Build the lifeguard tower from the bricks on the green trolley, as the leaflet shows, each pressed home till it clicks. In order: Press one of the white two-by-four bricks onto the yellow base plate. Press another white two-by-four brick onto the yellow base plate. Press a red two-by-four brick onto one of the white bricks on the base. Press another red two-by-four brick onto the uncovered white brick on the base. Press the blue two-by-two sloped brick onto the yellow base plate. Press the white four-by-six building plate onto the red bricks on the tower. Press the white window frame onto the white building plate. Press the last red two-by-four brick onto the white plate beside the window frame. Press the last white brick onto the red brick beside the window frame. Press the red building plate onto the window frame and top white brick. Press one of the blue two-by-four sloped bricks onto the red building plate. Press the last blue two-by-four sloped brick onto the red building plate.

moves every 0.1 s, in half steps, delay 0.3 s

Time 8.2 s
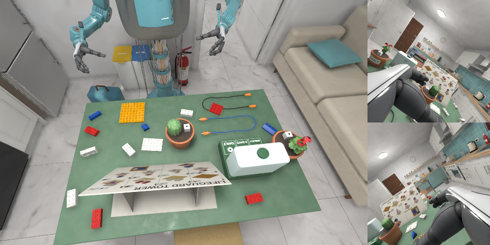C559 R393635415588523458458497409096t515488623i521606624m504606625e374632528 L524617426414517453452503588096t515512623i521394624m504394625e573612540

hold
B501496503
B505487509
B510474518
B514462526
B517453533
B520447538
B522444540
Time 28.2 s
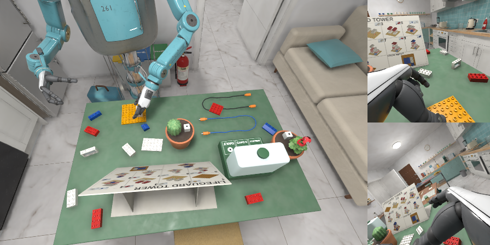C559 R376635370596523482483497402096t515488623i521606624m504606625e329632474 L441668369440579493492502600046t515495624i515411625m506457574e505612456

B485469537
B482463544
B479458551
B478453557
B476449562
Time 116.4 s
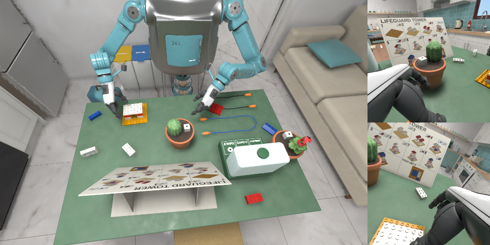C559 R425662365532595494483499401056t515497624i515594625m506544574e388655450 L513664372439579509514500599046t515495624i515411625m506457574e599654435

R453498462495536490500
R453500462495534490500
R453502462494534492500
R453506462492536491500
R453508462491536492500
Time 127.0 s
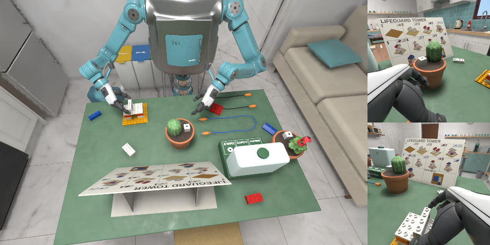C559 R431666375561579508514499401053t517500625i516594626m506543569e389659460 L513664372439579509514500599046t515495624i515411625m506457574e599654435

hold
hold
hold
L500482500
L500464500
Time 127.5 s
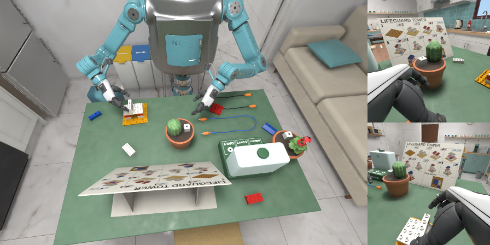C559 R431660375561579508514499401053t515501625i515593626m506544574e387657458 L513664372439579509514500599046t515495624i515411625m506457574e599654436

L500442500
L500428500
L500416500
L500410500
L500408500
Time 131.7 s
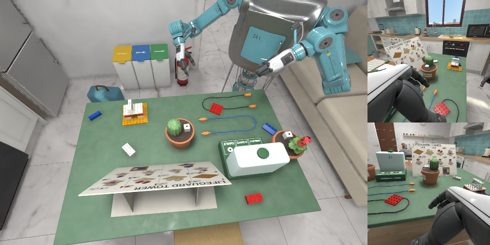C559 R511661436556579474458499409053t515501625i515593626m506544574e519657529 L578621389453579540566500575046t515495624i515411625m506457574e670633382

B498507496
B499505497
B499513492
B499527484
B499541476
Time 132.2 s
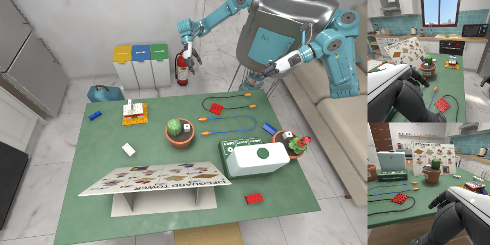C559 R519660438554579471454499411053t515501625i515593626m506544574e532657531 L584621388455579543569500572046t515495624i515411625m506457574e676633377

B498551471
B498557467
B498560465
B498560465
B499557467
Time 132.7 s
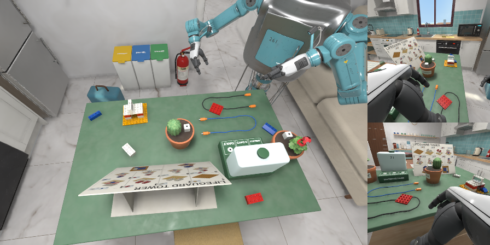C559 R529661438552579467448499414053t515501625i515593626m506544574e548657530 L590621384458579546574500567046t515495624i515411625m506457574e682633366

B499550470
B499541475
B499529482
B499516491
B500506497
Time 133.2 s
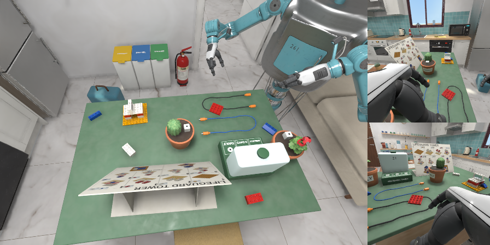C559 R550660435548579461437499422053t515501625i515593626m506544574e580657524 L603621373465579551582500557046t515495624i515411625m506457574e691633344

B502506495
B505514490
B509525484
B512534478
B514541473
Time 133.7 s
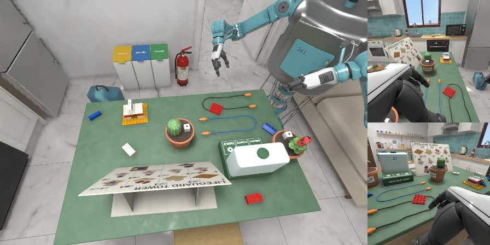C559 R555661434546579459434499425053t515501625i515593626m506544574e589657521 L606621370467579552584500554046t515495624i515411625m506457574e693633337

B517548469
B519553465
B520557462
B522560460
B523562459
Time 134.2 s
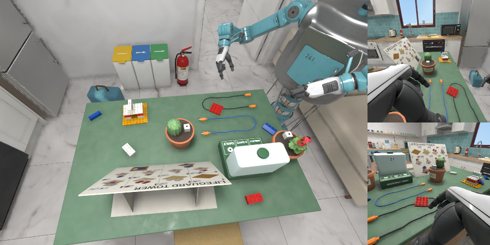C559 R562661426542579454427499432053t515501625i515593626m506544574e607657507 L606621357472579555589500545046t515495624i515411625m506457574e688633312

B523563458
B523563458
B523561459
B522558461
B520554463
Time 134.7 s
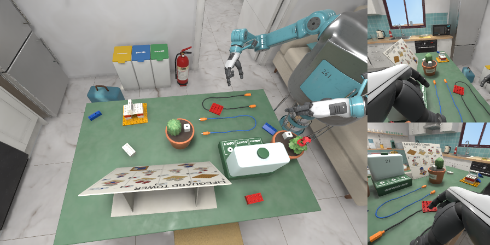C559 R570661413535579449418499443053t515501625i515593626m506544574e625657489 L604621338480579558595500532046t515495624i515411625m506457574e680633285

B518549467
B515543471
B513537476
B510529481
B507521486
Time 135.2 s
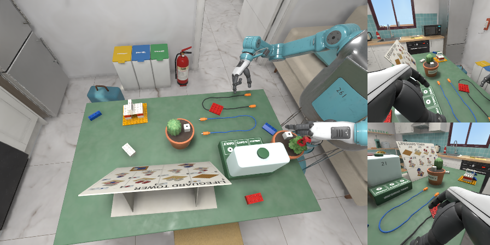C559 R576660399527579445410499455053t515501625i515593626m506544574e642657466 L599621320489579561598500517046t515495624i515411625m506457574e667633257

B504512492
hold
hold
L493500483t500501500 B500500500
L486500461502498501500t500505500i500495500
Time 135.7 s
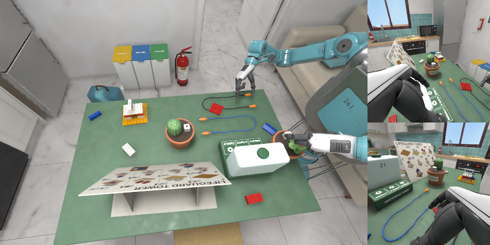C559 R579660392523579443408499462053t515501625i515593626m506544574e648657455 L596621312493579561599500511046t515495624i515411625m506457574e659633244

L477500438503496500500
L472502425503496500500
L468504414504494501500
L466510407504494501500
L465520406504494501500
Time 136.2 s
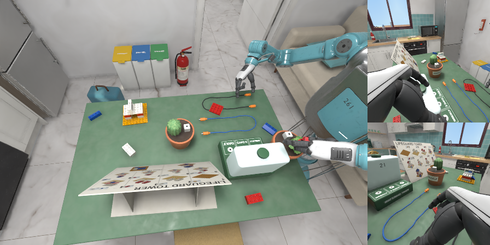C559 R579661392523579443408499462053t515501625i515593626m506544574e648657455 L593621305492578562599500512051t515498624i515407625m506457574e662633242

L465530409504494501500
L470548419503494500500
L473564427503496500500
L479578442502496501500
L482588453502496501500
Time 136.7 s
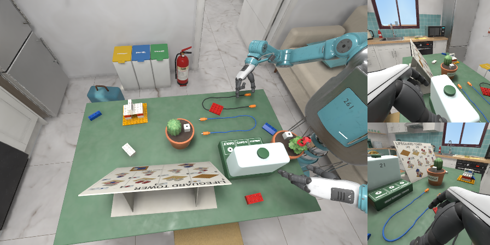C559 R579661392523579443408499462053t515501625i515593626m506544574e648657455 L583626279489575565599500517053t515500624i515406625m506457574e670635236

L486594464
L488596468502498501500
L489598472
L491598474500498503500
L491588477
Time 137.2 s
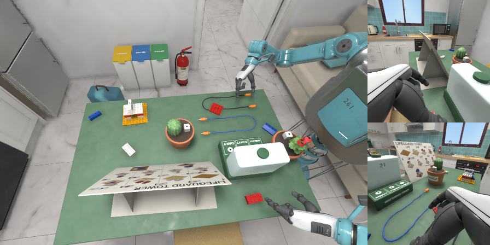C559 R579661392523579443408499462053t515501625i515593626m506544574e648657455 L578646266487574566598500519053t515500624i515406625m506457574e675641237

L493576478500496500500
L493558483
L496540489
L498520496499500502500
L498508499
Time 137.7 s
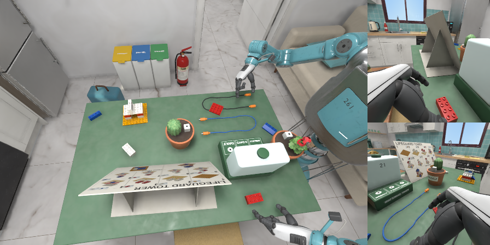C559 R579661392523579443408499462053t515501625i515593626m506544574e648657455 L576670259485573567598501521053t515500624i515406625m506457574e677649241

hold
hold
hold
L498504514t500498500i500502500
L495508527t500494501i500505501
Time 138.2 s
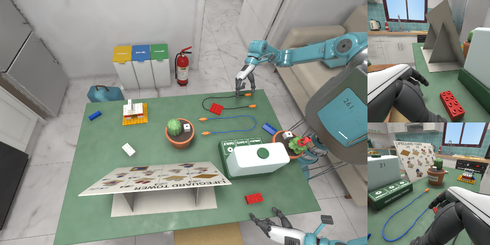C559 R579661392523579443408499462053t515501625i515593626m506544574e648657455 L575675258484573566598502521053t515500624i515406625m506457574e677650242

L493516542t500497500i500503500
L491518547t501497500i500503500
L492524543t501494500i500506500m500500499
L494528534t500499500i500501500m500500501
L496524520
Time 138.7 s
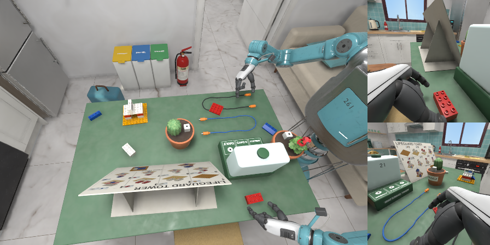C559 R579661392523579443408499462053t515501625i515593626m506544574e648657455 L574678264484573566598502521048t515496625i515410626m506457574e677652244

L498516509m500500501
L500508503
Lt500501500
hold
hold
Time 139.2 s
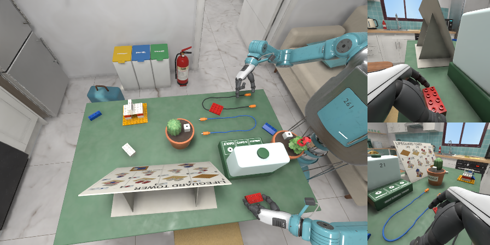C559 R579661392523579443408499462053t515501625i515593626m506544574e648657455 L573683271484573566598502521045t515494625i515412626m506457575e676655248

Lt500495500i500505500
Lt500489500i500511500
Lt500489500i500511500
Lt500501500i500501500
Lt501496500i501504500m500500498
Lt501491500i501509500m500500497
Lt501489499i501510499m500500497
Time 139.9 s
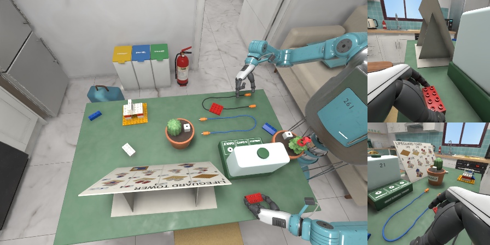C559 R579661392523579443408499462053t515501625i515593626m506544574e648657455 L573683271484573566598502521040t515492625i515416626m506457575e676655248

Lt500488499i500512499m500500497
Lt500488499m500500497
Lm500500497
Li501512499m500500497
hold
Lm500500497
L500498500
L500480500m500500497
L500458500
L500434500
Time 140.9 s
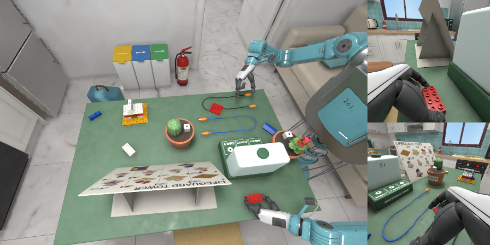C559 R579661392523579443408499462053t515501625i515593626m506544574e648657455 L573683271484573566598502521039t515491624i515417625m506456567e676655248

L498418499m500499498
L498410499
L500408500
L500408500
L500410500
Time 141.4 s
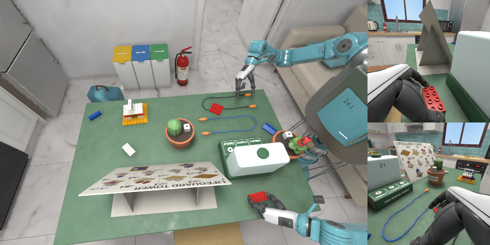C559 R579661392523579443408499462053t515501625i515593626m506544574e648657455 L573670271484573566598502521039t515491624i515417625m506456564e675651245

L500410500e480458483
L500410500
L500410500
L499410502
L499408502
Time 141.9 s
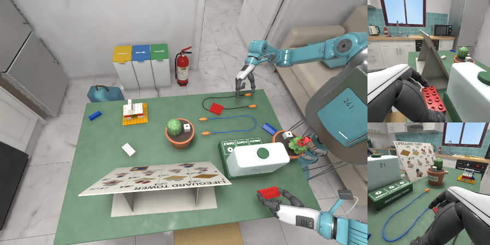C559 R578661392523579443408499462053t515501625i515593626m506544574e648657455 L573646271484573566598502522039t515491624i515417625m506455563e670642240

L500410500
L500414500
L500422500
L500440500
L500460500
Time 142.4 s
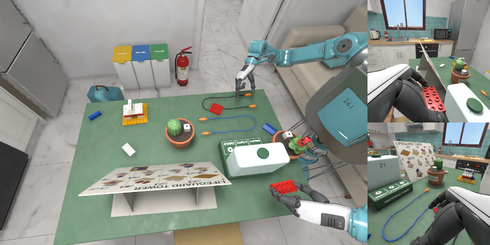C559 R579661392523579443408499462053t515501625i515593626m506544574e648657455 L573622271484573566598502521039t515491624i515417625m506455563e663630239

L500480500
hold
hold
hold
B499497501
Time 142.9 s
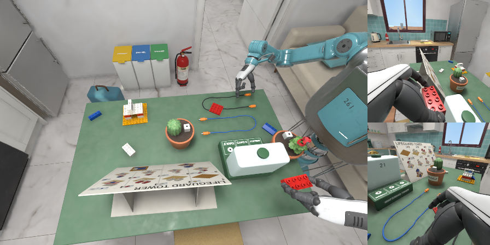C559 R579661392523579443408499462053t515501625i515593626m506544574e648657455 L573608271484573566598502521039t515491624i515417625m506455563e659622239

B498487506
B496474513
B493461519
L499498507 B492451523
B491444526
B491441528
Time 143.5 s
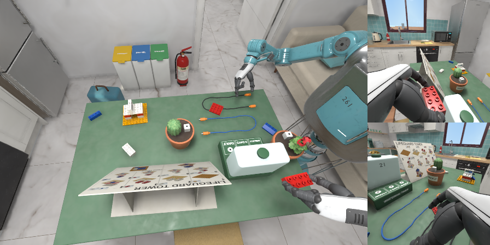C559 R577660395524579444408499460053t515501625i515593626m506544574e645657459 L574608273483573566597502523039t515491624i515417625m506455563e660622244

B491442528
B491446526
B492453523
B494462518
B496474512
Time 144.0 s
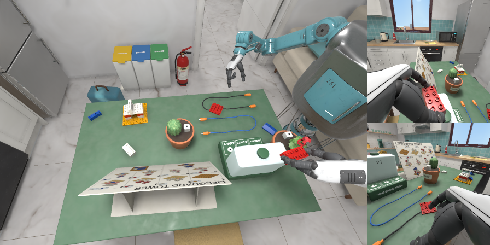C559 R569661413530579446413499451053t515501625i515593626m506544574e631657483 L578608291476573564594502533039t515491624i515417625m506455563e667622270

B498488506
B498494504
B495487507
B491473512
B487460517
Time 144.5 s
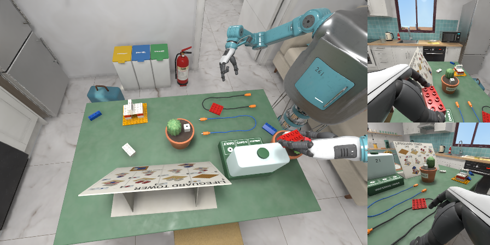C559 R563661423533579448416499446053t515501625i515593626m506544574e621657497 L579608303473574562592502539039t515491624i515417625m506455563e670622286

B485451521
B483445525
B482442526
Lt499488499 B482443526
B483447524
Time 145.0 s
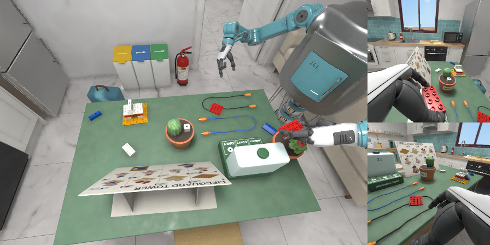C559 R560661432536579450419499441053t515501625i515593626m506544574e613657510 L583608313469573561590502543039t515491624i515417625m506455563e674622302

B486454521
B489463517
B492474512
B496487506
B500494503
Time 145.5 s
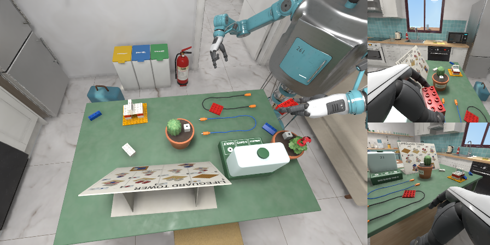C559 R553661451540579453425499434053t515501625i515593626m506544574e598657532 L586608334464573557586502552039t514491624i515417625m506455563e678622331

B503488506
B506475512
B510461518
B512451522
Lt502488499 B514445525
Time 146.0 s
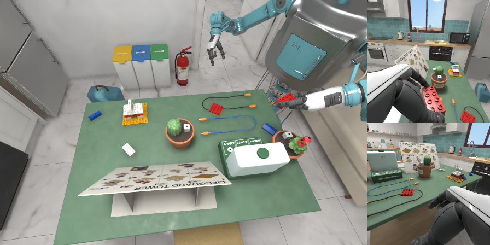C559 R550660454541579455427499432053t515501625i515593626m506544574e592657538 L587608338462573557584502554039t514491624i515417625m506455563e678622340

B515442527
B515442527
B514445526
B513451523
B510460519
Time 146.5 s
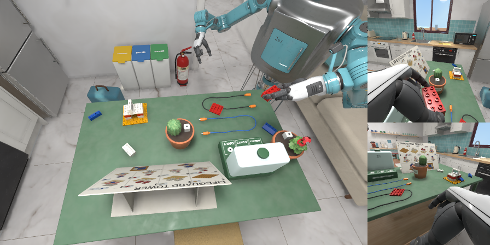C559 R526661461546579459434499425053t515501625i515593626m506544574e557657549 L574608349457573552578502562039t515491624i515417625m506455563e664622361

B507471514
B504483508
B503493504
B507493505
B515484510
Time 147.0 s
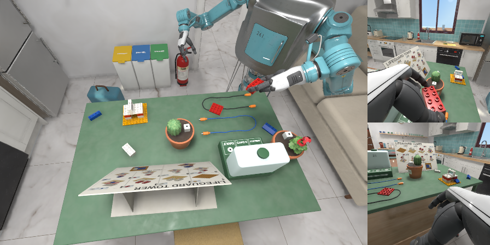C559 R509661464549579462440499420053t515501625i515593626m506544574e537657553 L564608356453573549574502568039t515491624i515417625m506455563e655622372

B524472516
B531463521
B536458525
B539455527
B540455527
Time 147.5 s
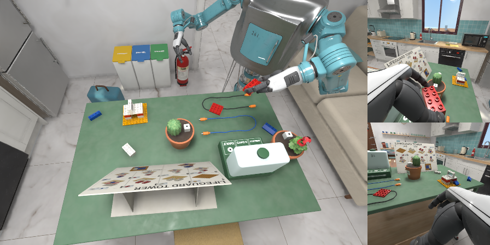C559 R500660460550579464442499418053t515501625i515593626m506544574e525657550 L560608354451573548571502570039t515491624i515417625m506455563e649622373

B538457526
B533462523
B527469519
B519478513
B510488507
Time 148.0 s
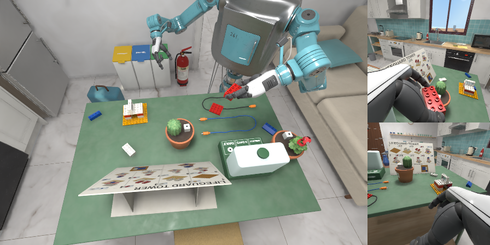C559 R472661446553579469451499413053t515501625i515593626m506544574e488657539 L542608347447573543564502577039t515491624i515417625m506455563e629622375

B504495503
B505491505
B511479510
B518466516
B523457520
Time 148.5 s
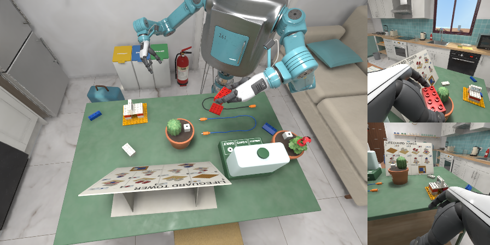C559 R460660439555579472455499411053t515501625i515593626m506544574e471657532 L535608344445573540560502580039t515491624i515417625m506455563e620622376

B527451524
B529447526
B529447526
B527450524
B524455521
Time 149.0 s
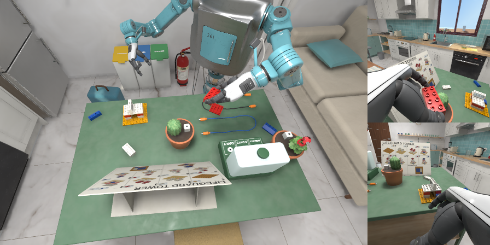C559 R443660434556579475461499408053t515501625i515593626m506544574e449657527 L523608342443573537555502583039t515491624i515417625m506455563e607622380

B520463518
B514473513
B508485507
B503494503
B503491505
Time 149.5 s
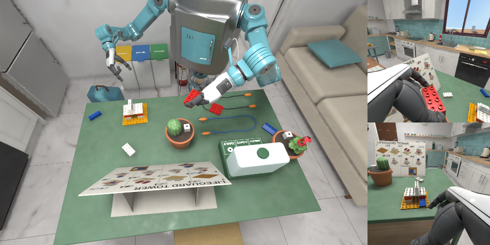C559 R418661423558579480469499405053t515501625i515593626m506544574e416657517 L506608340440573531548502588039t515491624i515417625m506455563e587622384

B507479511
B512465517
B516454521
B519448525
B520444527
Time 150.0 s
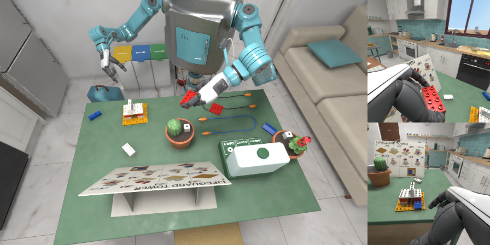C559 R413660420558579482472499404053t515501625i515593626m506544574e407657514 L504608339438573529545502589039t515491624i515417625m506455563e581622386

B520443528
B520446527
B518452524
B514461519
B510472514
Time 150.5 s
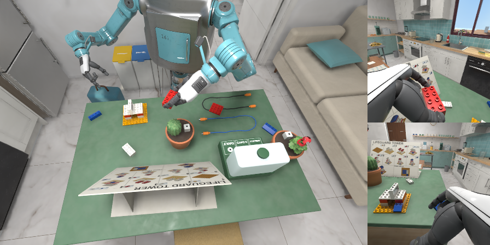C559 R389661411560579488481499402053t515501625i515593626m506544574e376657504 L487608339436573524536502593039t515491624i515417625m506455563e561622393

B506484508
hold
hold
hold
hold
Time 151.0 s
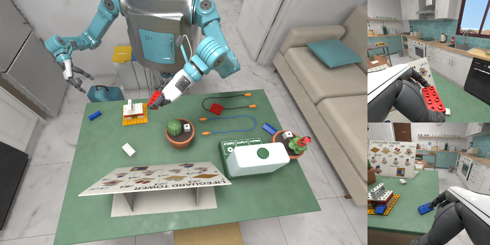C559 R374661403561579492488499401053t515501625i515593626m506544574e355657495 L477608338435573519530502595039t515491624i515417625m506455563e547622397

hold
hold
hold
L493490508500498500500
L486488517500494500500
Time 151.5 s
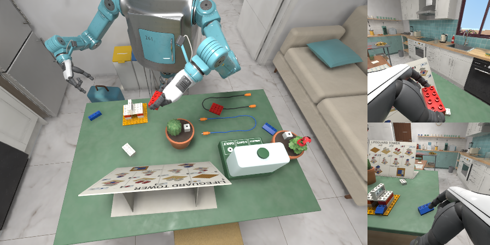C559 R375661403561579492487499401053t515501625i515593626m506544574e355657495 L477608338435573519530502595039t515491624i515417625m506455563e548622397

L474514533500488500500
L464550545501484498500
L457572553503482500500
L454580556502482501500
L453584557502482501500
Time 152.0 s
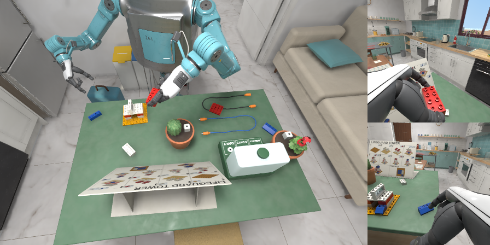C559 R375661403561579492487499401053t515501625i515593626m506544574e355657495 L474608341434573516526502597039t515491624i515417625m506455563e548623397

L453584557500482500500
L453584554500482500500
L452584556501482498500
L453584557501482498500
L453584557500482500500
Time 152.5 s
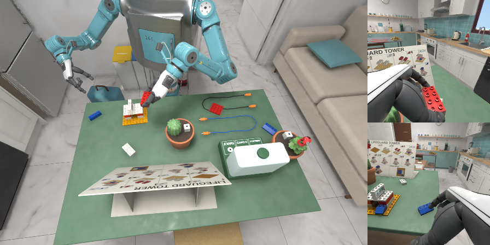C559 R375661403561579492488499401053t515501625i515593626m506544574e355657495 L462629355432573505509501600039t515491624i515417625m506455563e549639404

L454586556500482500500
L456584551498482499500
L462576544498484499500
L471564533497488500500e478534534
L485548521
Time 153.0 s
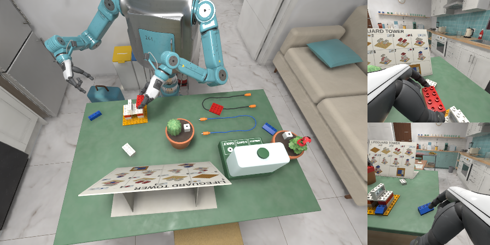C559 R375661403561579492488499401053t515501625i515593626m506544574e355657495 L450651370432573494492500600039t515491624i515417625m506455563e541655414

L495532509500498500500
L499516502
L500506500
L500502500
hold
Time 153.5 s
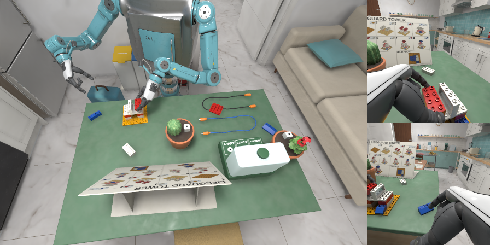C559 R375661403561579492487499401053t515501625i515593626m506544574e355657495 L444666377433573487483502599039t515491624i515417625m506455563e537664422

hold
L500504497
L501508496502500501500
L503510497
L501510498
L500510500
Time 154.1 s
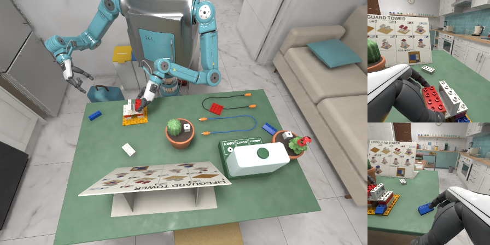C559 R375661403561579492487499401053t515501625i515593626m506544574e355657495 L444668377433573487483502599039t515491624i515417625m506455563e537664422

L500510500
L500508500
hold
hold
Lt500478498i501520498m500500501
